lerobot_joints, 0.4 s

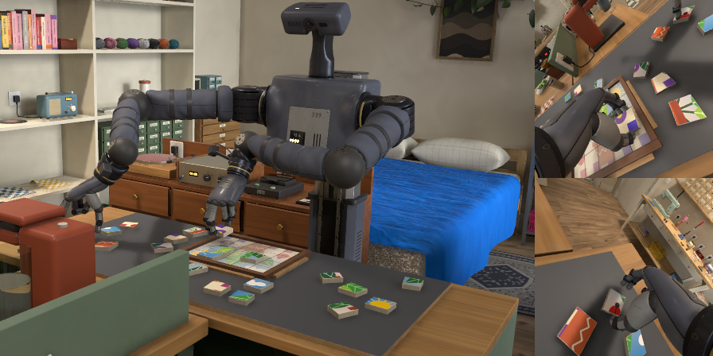R joints 88 56 -104 96 -129 84 -73, 575 -397 47, 0 0 -100, 49 -87 0, 63, tips 15 8 124, 24 85 125, 6 86 125, -10 40 66, -22 39 60. L joints 76 4 -92 112 45 -99 103, 393 -98 57, -10 -2 -99, -99 6 10, 39, tips 15 -20 124, 23 -75 125, 7 -75 125, -10 -42 56, -22 -42 51. Torso joints 695. Base. Camera 1718 781 540, -85 -48 -22, -50 87 3
{"right_j1.pos": 88.1, "right_j2.pos": 56.4, "right_j3.pos": -103.6, "right_j4.pos": 95.7, "right_j5.pos": -128.9, "right_j6.pos": 84.3, "right_j7.pos": -72.6, "right_grip.pos": 65, "right_thumb_x.pos": 15.4, "right_thumb_y.pos": 7.8, "right_thumb_z.pos": 124.2, "right_index_x.pos": 23.8, "right_index_y.pos": 85.4, "right_index_z.pos": 125.3, "right_middle_x.pos": 6.4, "right_middle_y.pos": 86.0, "right_middle_z.pos": 125.1, "right_ring_x.pos": -10.1, "right_ring_y.pos": 40.1, "right_ring_z.pos": 66.2, "right_little_x.pos": -21.7, "right_little_y.pos": 38.6, "right_little_z.pos": 59.7, "left_j1.pos": 75.8, "left_j2.pos": 3.8, "left_j3.pos": -92.4, "left_j4.pos": 112.4, "left_j5.pos": 44.9, "left_j6.pos": -98.7, "left_j7.pos": 102.7, "left_grip.pos": 41, "left_thumb_x.pos": 15.3, "left_thumb_y.pos": -20.3, "left_thumb_z.pos": 124.0, "left_index_x.pos": 23.5, "left_index_y.pos": -74.7, "left_index_z.pos": 125.3, "left_middle_x.pos": 6.6, "left_middle_y.pos": -74.7, "left_middle_z.pos": 124.9, "left_ring_x.pos": -10.3, "left_ring_y.pos": -41.9, "left_ring_z.pos": 56.5, "left_little_x.pos": -21.8, "left_little_y.pos": -41.9, "left_little_z.pos": 51.4, "t1.pos": 694.8, "forward.pos": 0.0, "left.pos": 0.0, "turn_left.pos": 0.0}

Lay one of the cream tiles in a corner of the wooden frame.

{"right_j1.pos": 88.1, "right_j2.pos": 56.4, "right_j3.pos": -103.7, "right_j4.pos": 95.7, "right_j5.pos": -129.0, "right_j6.pos": 84.3, "right_j7.pos": -72.5, "right_grip.pos": 65, "right_thumb_x.pos": 15.5, "right_thumb_y.pos": 7.8, "right_thumb_z.pos": 124.3, "right_index_x.pos": 23.7, "right_index_y.pos": 86.3, "right_index_z.pos": 125.2, "right_middle_x.pos": 6.3, "right_middle_y.pos": 86.1, "right_middle_z.pos": 125.2, "right_ring_x.pos": -10.1, "right_ring_y.pos": 40.2, "right_ring_z.pos": 66.1, "right_little_x.pos": -21.4, "right_little_y.pos": 38.6, "right_little_z.pos": 59.8, "left_j1.pos": 76.0, "left_j2.pos": 2.1, "left_j3.pos": -93.9, "left_j4.pos": 114.4, "left_j5.pos": 47.2, "left_j6.pos": -103.1, "left_j7.pos": 110.2, "left_grip.pos": 25, "left_thumb_x.pos": 16.2, "left_thumb_y.pos": -34.7, "left_thumb_z.pos": 121.0, "left_index_x.pos": 22.7, "left_index_y.pos": -66.7, "left_index_z.pos": 124.1, "left_middle_x.pos": 6.4, "left_middle_y.pos": -67.7, "left_middle_z.pos": 122.9, "left_ring_x.pos": -10.5, "left_ring_y.pos": -42.0, "left_ring_z.pos": 56.5, "left_little_x.pos": -21.1, "left_little_y.pos": -41.1, "left_little_z.pos": 52.0, "t1.pos": 695.3, "forward.pos": 0.0, "left.pos": 0.0, "turn_left.pos": 0.0}
